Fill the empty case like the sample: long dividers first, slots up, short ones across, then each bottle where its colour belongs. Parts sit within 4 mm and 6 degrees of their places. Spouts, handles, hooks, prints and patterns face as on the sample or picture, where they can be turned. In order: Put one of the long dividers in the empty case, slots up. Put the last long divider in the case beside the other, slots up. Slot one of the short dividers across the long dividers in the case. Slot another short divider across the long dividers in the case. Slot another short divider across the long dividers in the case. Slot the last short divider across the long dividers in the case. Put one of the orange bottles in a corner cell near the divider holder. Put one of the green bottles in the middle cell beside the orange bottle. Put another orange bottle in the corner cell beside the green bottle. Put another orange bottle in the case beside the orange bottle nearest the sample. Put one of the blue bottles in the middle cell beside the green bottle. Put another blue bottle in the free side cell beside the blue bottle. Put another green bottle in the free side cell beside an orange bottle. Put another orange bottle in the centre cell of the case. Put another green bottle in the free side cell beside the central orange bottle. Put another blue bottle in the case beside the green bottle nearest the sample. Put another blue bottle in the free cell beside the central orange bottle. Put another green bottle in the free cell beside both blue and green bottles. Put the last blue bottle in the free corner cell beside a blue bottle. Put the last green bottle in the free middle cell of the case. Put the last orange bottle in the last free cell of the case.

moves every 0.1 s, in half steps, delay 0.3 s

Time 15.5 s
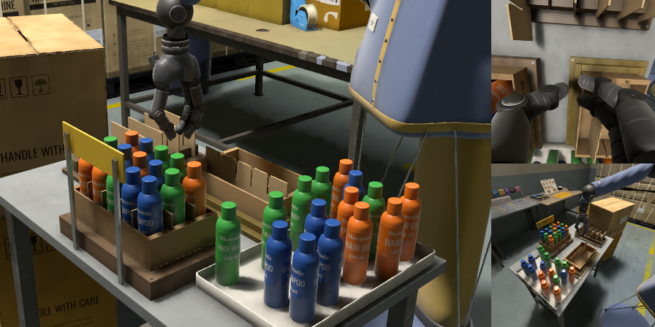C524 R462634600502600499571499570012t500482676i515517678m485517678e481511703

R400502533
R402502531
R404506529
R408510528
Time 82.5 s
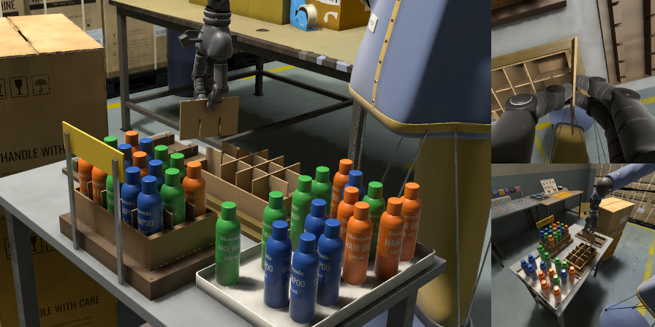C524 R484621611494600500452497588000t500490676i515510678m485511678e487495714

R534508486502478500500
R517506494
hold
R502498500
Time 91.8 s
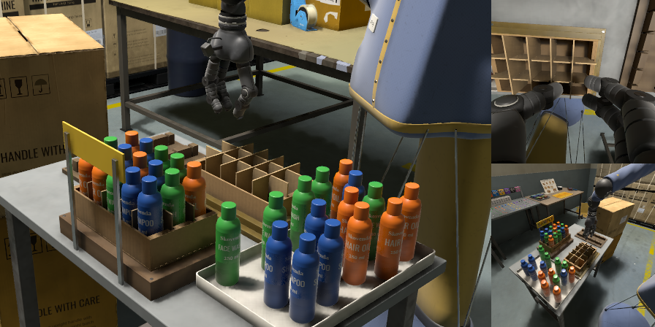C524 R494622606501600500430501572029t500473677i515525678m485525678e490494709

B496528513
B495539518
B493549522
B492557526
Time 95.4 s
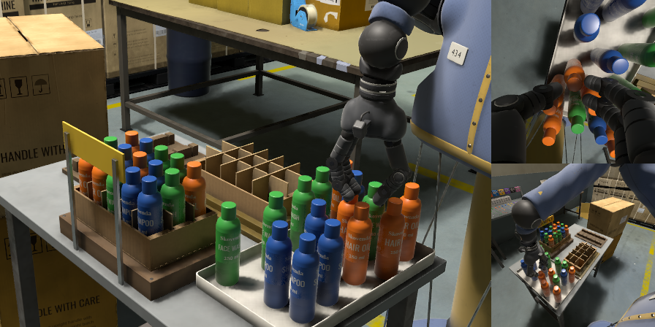C524 R558630516501600500414501551029t500473677i515525678m485525678e524498611

hold
hold
Rt500504500i500496500m500495500
Rt500505500
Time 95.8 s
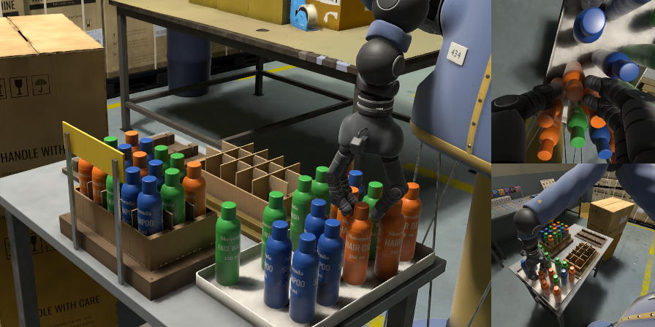C524 R558635516501600500414501551029t500473677i515525678m485525678e522501609

Rt500505500i500496500m500495500
Rt500505500i500496500m500495500
Rt500505500i500496500m500495500
Rt500500499i500495500m500498500
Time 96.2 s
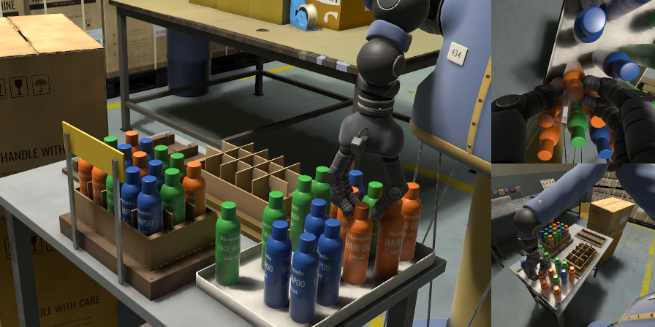C524 R558635516501600500414501551024t500476677i515523678m485522678e522501609

Rt500503499i500499500m500498499
Rt500507497i500496498m500495497
Rt500510497i500496498m500494498
Ri500495498m500494498
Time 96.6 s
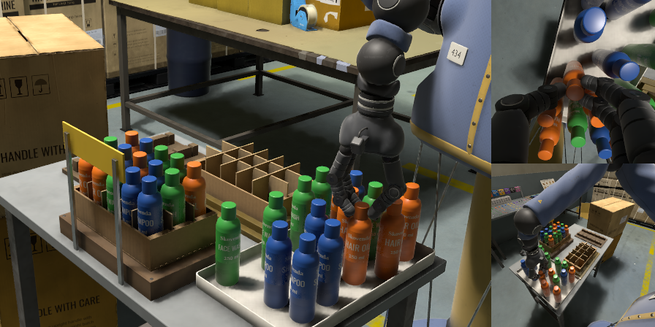C524 R558635516501600500414501551018t500479677i515520678m485519679e522501609

R502492500i500494498
R502464500t500508497m500493498
R502432500500502500500
R502404500500506500500i500493498e521450529
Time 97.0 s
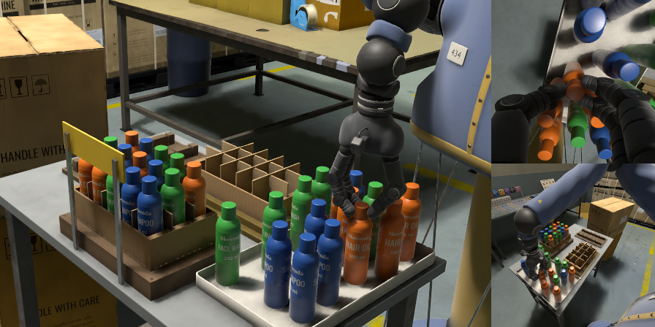C524 R558635516501600500414501551016t500480676i515520678m485518678e522501609

R502390500500510500500t500509497e527444531
R504382498500514500500e529442531
R502384502502514500500
R491390511502514500500m500492497
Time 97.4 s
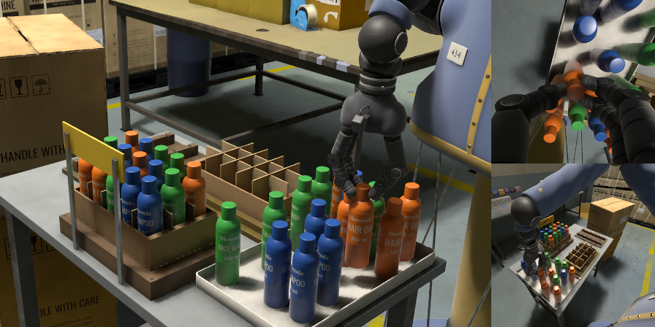C524 R557623516501600499415501553016t500480676i515520678m485518678e525494614

R477404528502516500500
R456436551502516500500
R435468573502514500500
R426492586502514500500
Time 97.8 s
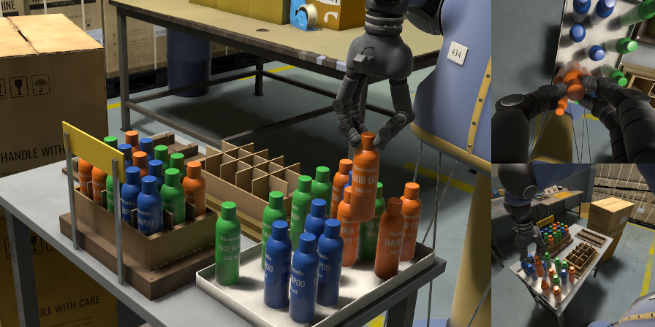C524 R557599517500600500420501561016t500480676i515520678m485518678e530482622

R425498588502514500500e464502586
R428498586502514500500e468502585
R428496584502514500500e472502583
R428496584502514502500
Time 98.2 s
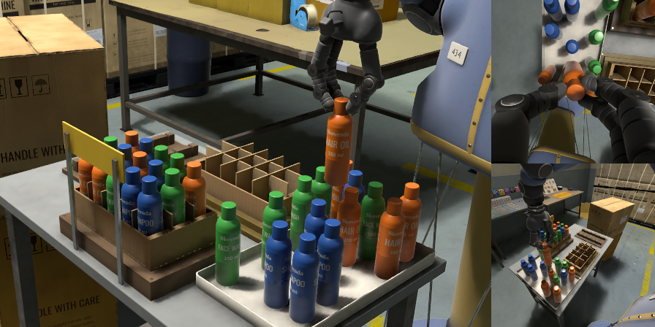C524 R544591531501600500428500569016t500480676i515520678m485518678e525478638

R428498584502512502500
R428498584502512502500
R428498584502514500500
R428500584502514500500e487510577
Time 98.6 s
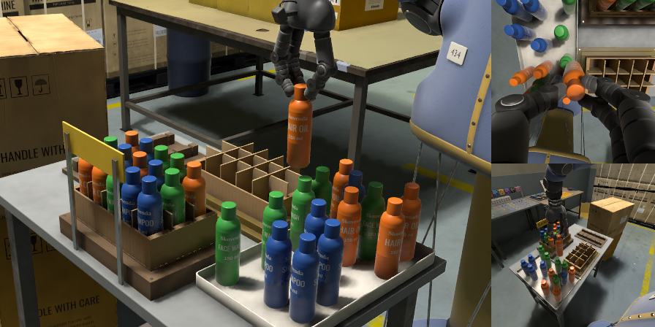C524 R528591549501600500435500576016t500480676i515520678m485518678e519479657

R430500585502514502500e491508575
R432500583502514502500e490512571
R432502581502512502500e490514567
R431508577502512502500e491518563
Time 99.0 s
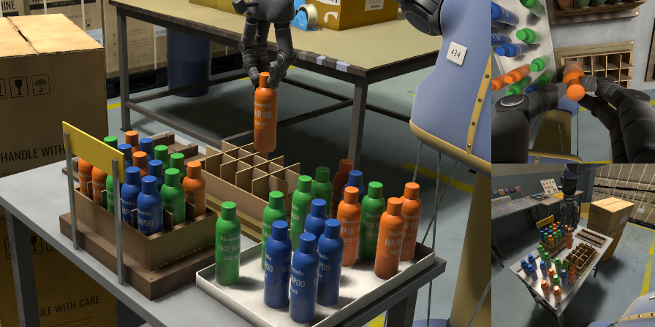C524 R511591567501600500443500582016t500480676i515520678m485518678e514481675

R433512577502514502500e489520559
R435518575502516500500e487524557
R442524570502514500500
R458534552502512502500
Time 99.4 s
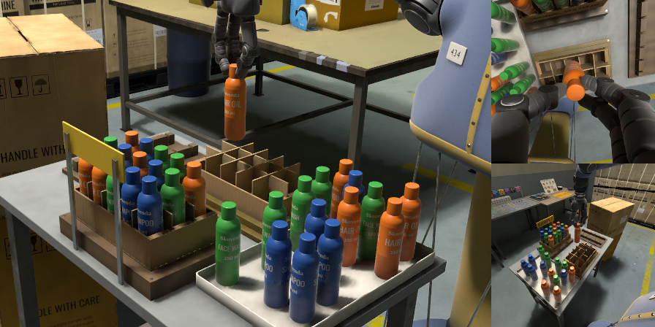C524 R496592584500600500451500587016t500480676i515520678m485518678e512484691

R476538529502510502500
R493524511
R502506502i500492497m500493498
hold
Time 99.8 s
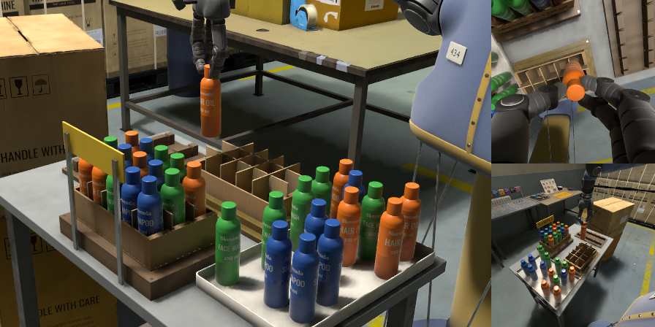C524 R483598599500600501460499592016t500480676i515520678m485518678e510489702

hold
hold
hold
R502498496
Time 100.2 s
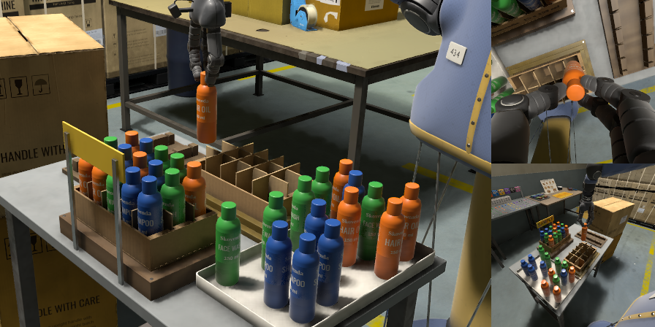C524 R481602600500600502462499593016t500480676i515519678m485518678e508491703

hold
R502496496
R502496498
hold
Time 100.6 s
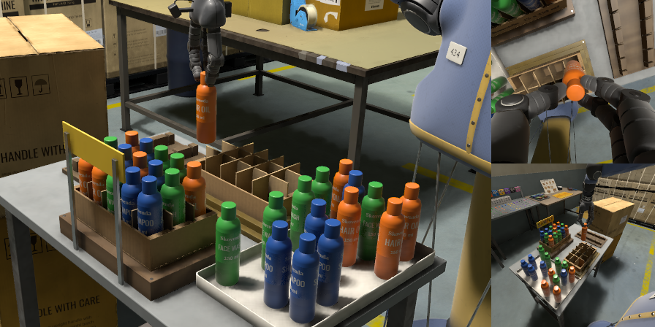C524 R481602600500600502462499593016t500480676i515519678m485518678e508491703

hold
R504514500500502500500
R504532502
R504538502500502500500
R504534500
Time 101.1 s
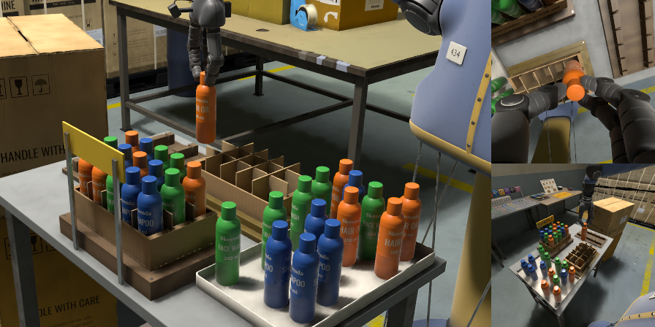C524 R481602600500600502462499593016t500480676i515519678m485518678e508491703

R504538498e486520498
R504548498e482524496
R504564498e476534495
R502572498e472542495
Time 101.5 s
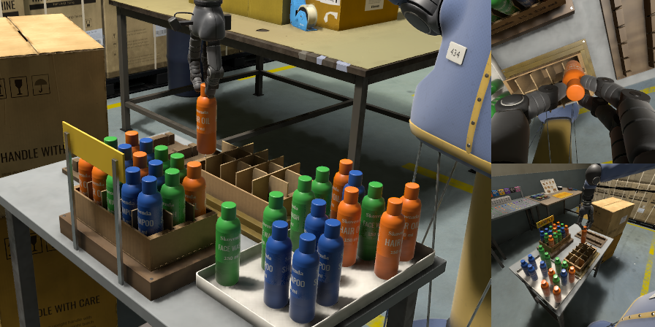C524 R481610600500600502464499593016t500480676i515519678m485518678e505495702

R502568500e474540495
R502554500e480534496
R504536500e486524498
R504522498
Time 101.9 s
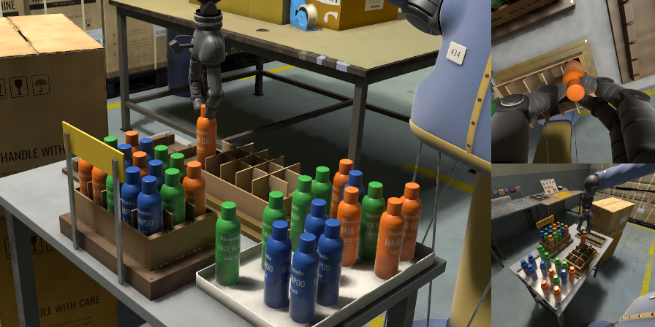C524 R481623600500600502464498593016t500480676i515519678m485518678e501501700

R502508498
hold
R502500500
hold
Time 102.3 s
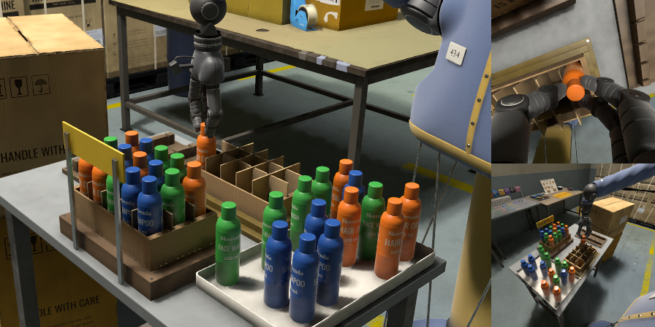C524 R481632600500600502464499593016t500480676i515519678m485518678e498505699

Rt500507498i500494498m500495498
Rt500502499i500498499m500498499
R504498498t500499500i500501500m500501500
R504496500t500498500i500502500m500502500
Rt500497500i500503500m500503500
R502494500t500496500i500504500m500504500
R502490498t500495500i500505500m500506500
R502470498498500500500i500503500
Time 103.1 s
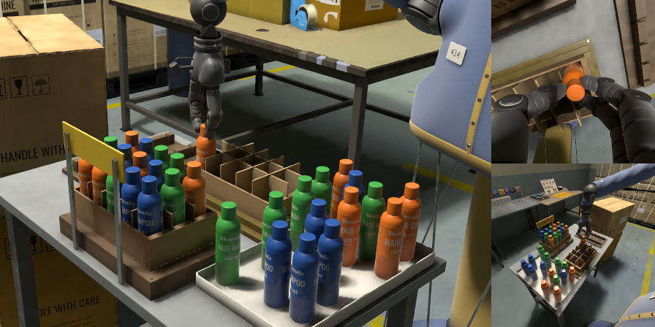C524 R481632600500600501464499593019t500479677i515521678m485519678e498506699

R505454493496500500500
R521460460496502500500m500501500
R539476424e497486437
R548490399500504500500e494488409
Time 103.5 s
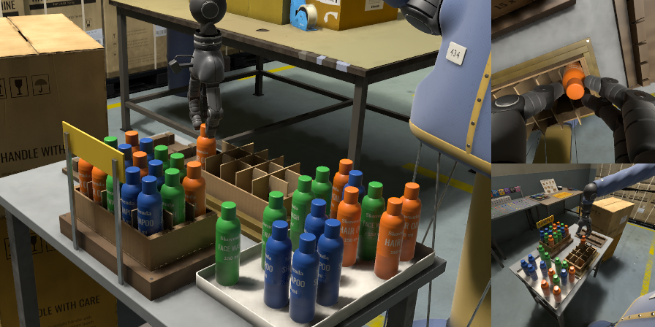C524 R481630600500600501464499593029t500474677i515526678m485525678e499505700

R548494395e495494405
R550496399500504500500e496500409
R549494403500504500500e498502409
R550494401500504500500e503504408
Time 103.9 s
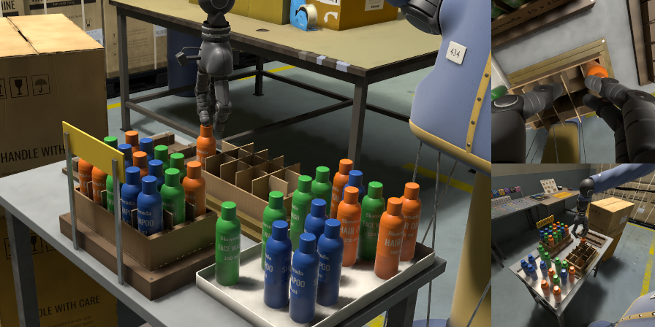C524 R488624587501600499465501594030t500473677i515526678m485526678e500501690

R552498399498504500500e505506406
R550500399498504500500
R550498399498504502500
R550498401
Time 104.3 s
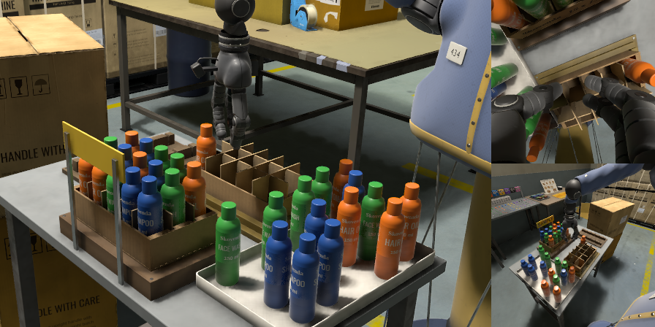C524 R498624566501600500468500595030t500473677i515526678m485526678e500500669

R549498403500504500500
R547500405e520512410
R545502409498504500500e524512414
R537504426
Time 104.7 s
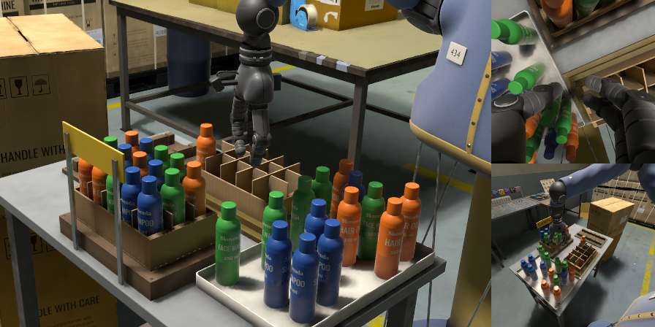C524 R508624545500600500471500596030t500473677i515526678m485526678e503501649

R528504447
R515502472
R507500491
hold
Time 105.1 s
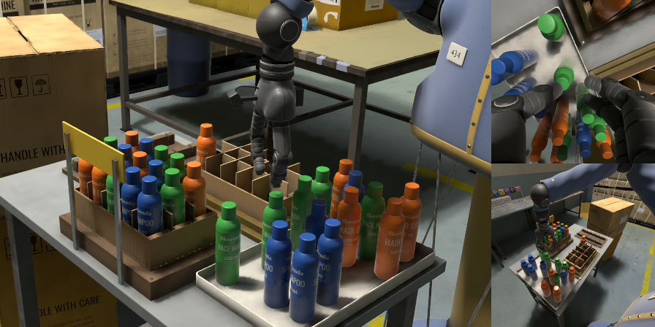C524 R517625527501600500473500596030t500473677i515526678m485526678e509503631

R502498500500502500500
hold
hold
R504518498
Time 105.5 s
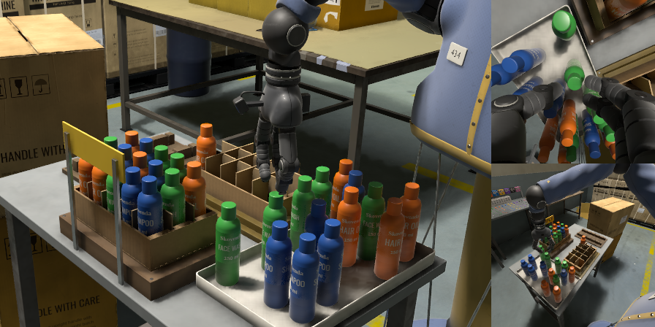C524 R519626523501600500473501596030t500473677i515526678m485526678e510504628

R504538498500498502500
R502546500
R502538500
R504522500
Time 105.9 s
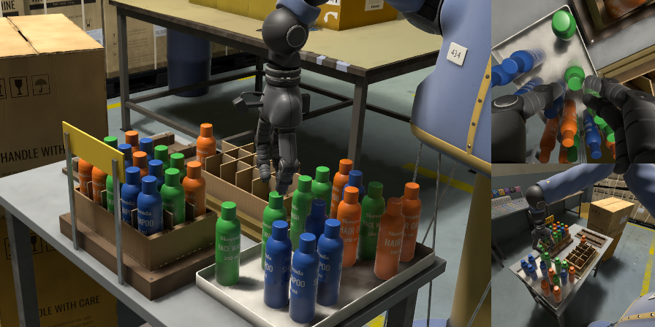C524 R519627523501600500474501597030t500473677i515526678m485526678e509505627

hold
hold
hold
Rt500504500i500496500m500496500
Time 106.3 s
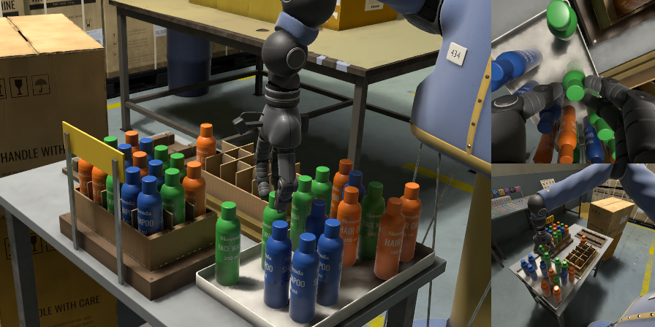C524 R519635523500600500473500596030t500473677i515526678m485526678e507510625

Rt500505500m500495500
Rt500505500i500496500m500495500
Rt500505500i500496500m500495500
Rt500505500i500496500m500495500
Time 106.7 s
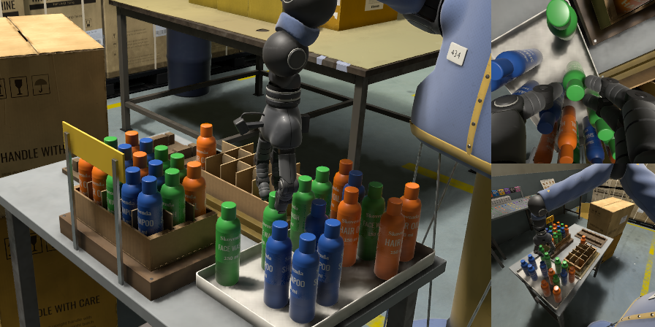C524 R519635523500600500473500596029t500474677i515525678m485525678e507510625

Rt500501500i500496500m500498500
Rt500502499i500499500m500498499
Rt500506498i500497499m500496498
Rt500510496i500495498m500493497
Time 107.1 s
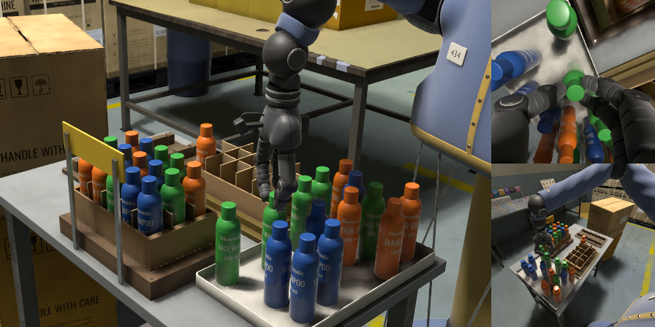C524 R519635523500600500473500596018t500479677i515521678m485520678e507510625

Rt500511496i500493497m500492497
R502494498
R502470498
R502438500
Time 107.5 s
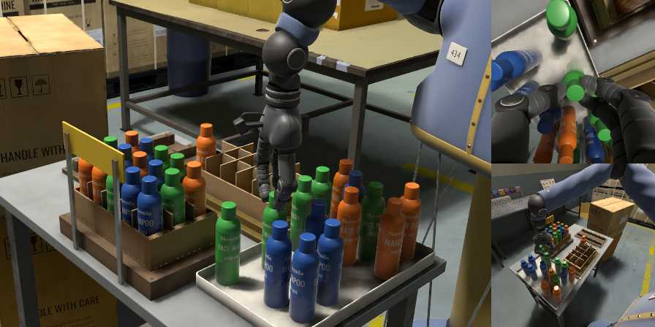C524 R519635523500600500473500596017t500480677i515520678m485519678e507510625

R502410502
R501396506500498500500e526444521
R496394518e527440529
R490400533502496500500
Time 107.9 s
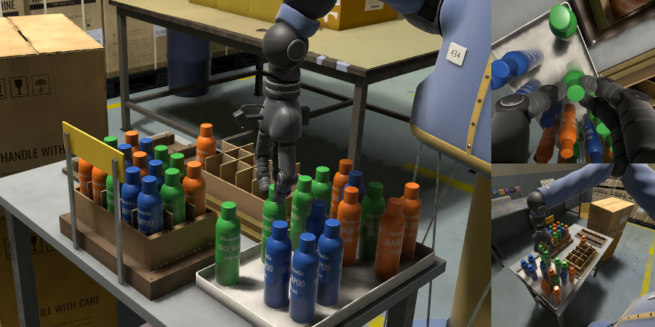C524 R519630523500600500473500596016t500481676i515519678m485519678e508506627

R484412552502496498500
R480426570502496498500
R476442584
R474456590502498500500
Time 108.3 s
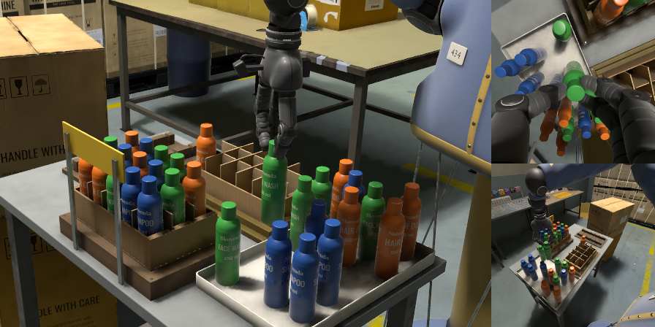C524 R518608527500600499471501596016t500481676i515519678m485519678e514494635

R473470596502496500500e494480588
R472480599e494486590
R472488599502498500500e492494590
R470494599502498500500e492502590
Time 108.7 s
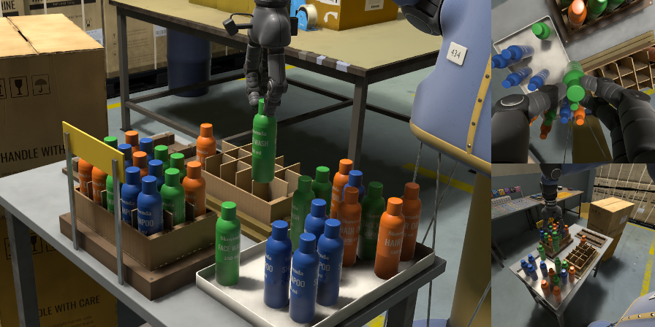C524 R512596544500600500469500595016t500481676i515519678m485519678e513487652

R470496599502496500500e494504590
R470496601e496506590
R472496601502498500500e498506590
R472498601502498500500e500510589
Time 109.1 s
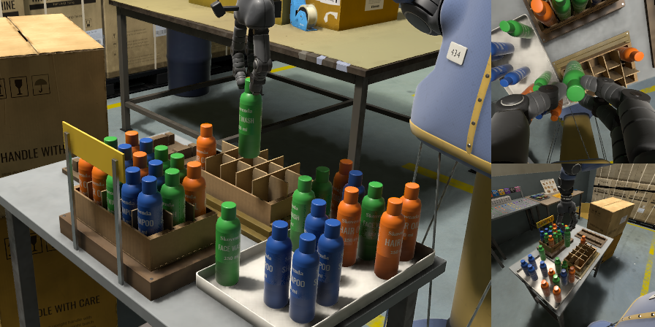C524 R505593565500600500467500594016t500481676i515519678m485519678e511484673

R470498599502498500500e504512589
R470498599502498500500e506514587
R473506594502498500500e505518581
R478516584502498500500
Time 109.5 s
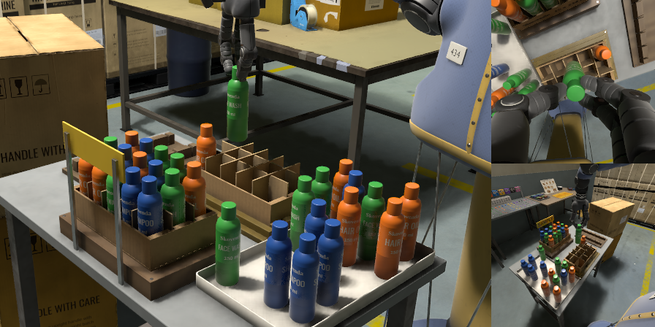C524 R498593587500600500465500594016t500481676i515519678m485519678e511486694

R488534553504498500500
R496542518
R502530498502498500500
hold
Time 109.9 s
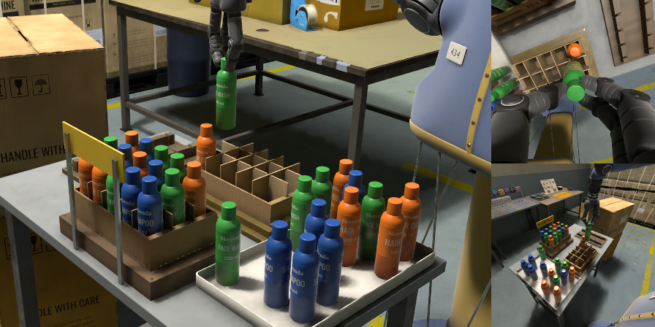C524 R491596607500600500464500593016t500481676i515519678m485519678e512489712

hold
hold
hold
hold
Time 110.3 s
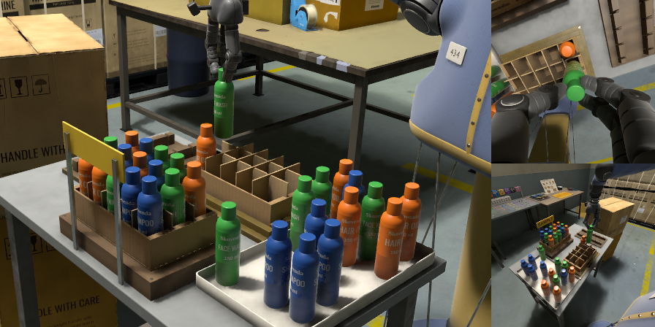C524 R490602609500600501463499593016t500481676i515519678m485519678e510492713

R502516498500498502500
R502532500498496502500
R502538500
R502534500e488518501
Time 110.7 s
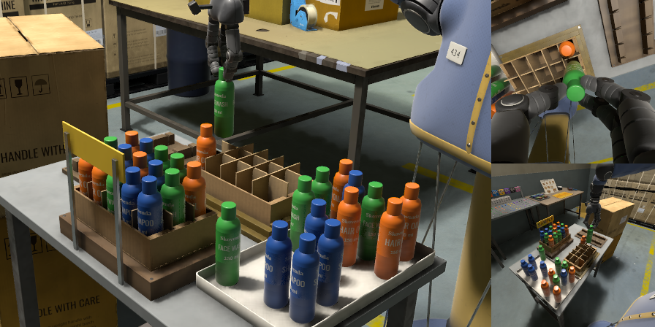C524 R490602609500600501463499593016t500481676i515519678m485519678e510492713

R504538498e486518496
R504548498e482526496
R504562498e474536495
R502572498e472542495
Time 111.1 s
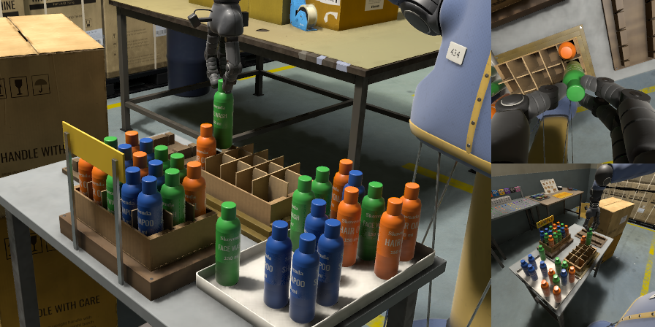C524 R490610609500600501461499592016t500481676i515519678m485519678e507496713

R502568500e475538493
R504558500
R504538498
R504522498
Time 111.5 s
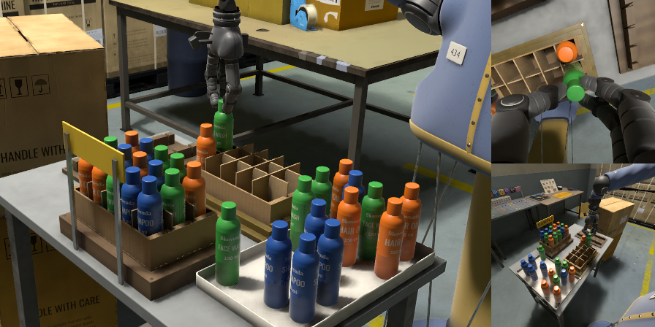C524 R490623609500600501461499592016t500481676i515519678m485519678e503502711

R502508500
hold
hold
hold
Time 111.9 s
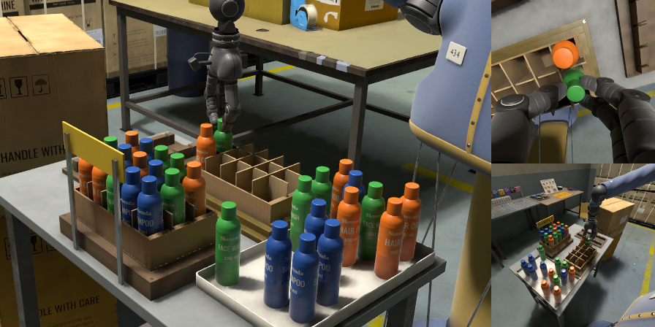C524 R490632609500600501461499592015t500481676i515519677m485519678e500507710

R502494498500498500500
R502490498500496500500
R502490498500492500500
R504494500500488500500
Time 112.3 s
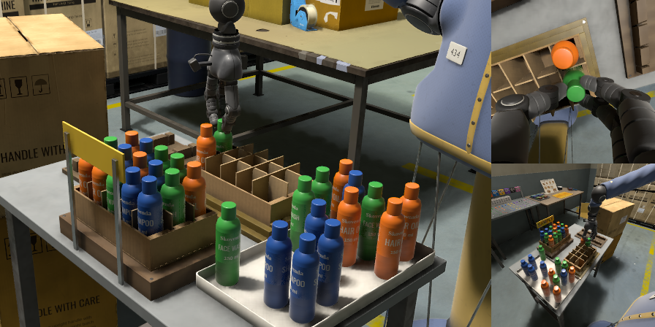C524 R490633609500600500461500592015t500481676i515519677m485519678e500507710

R504500500
R502504498500496500500
R502504498
hold
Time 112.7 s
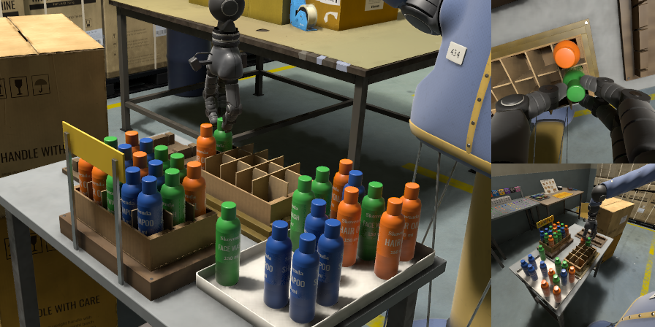C524 R490632609500600500455500589015t500481676i515519677m485519678e500507710

hold
Rt500504498i500497499m500496499
R502496500t500501500i500499500m500499500
Rt500499500i500502500m500502500
R504496498t500498500i500503500m500503500
R504494498t500496500i500504500m500504500
R502490498t500494500i500505500m500505500
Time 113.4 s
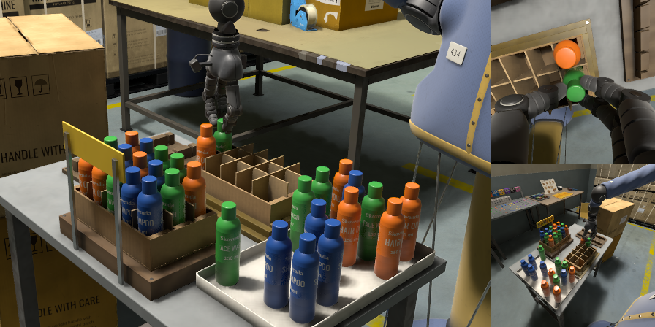C524 R490632609500600500454500589016t500480676i515519677m485519678e500507710

R502472498i500505500
R507454495498502500500i500502500e513482510
R535458476498514500500e509480491
R566476455500526500500e500486464
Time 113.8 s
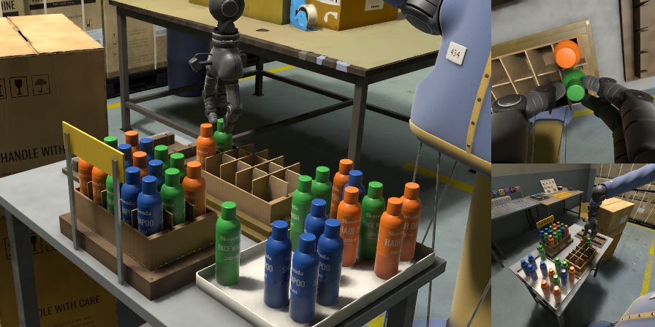C524 R490632609500600500454500589024t500476676i515523677m485523678e500507710

R581492441502532500500e492490445
R584494437500534500500i500500501e493492441
R587496440500532498500e493494441
R587498442498532498500e493496437
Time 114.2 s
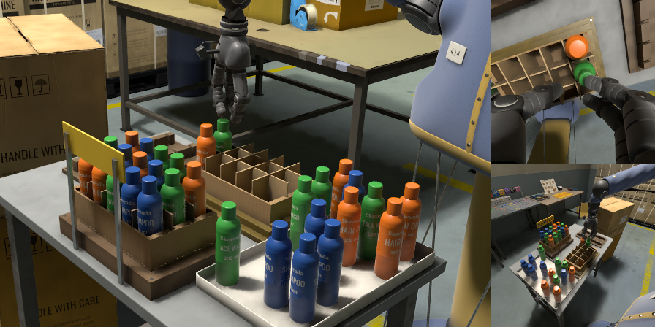C524 R497625605500600499463501593030t500473676i515526677m485526678e502502708

R587498440498532500500e494496431
R586496437500532500500e496494427
R588498438500532498500e499498423
R586498439498532498500e503498426
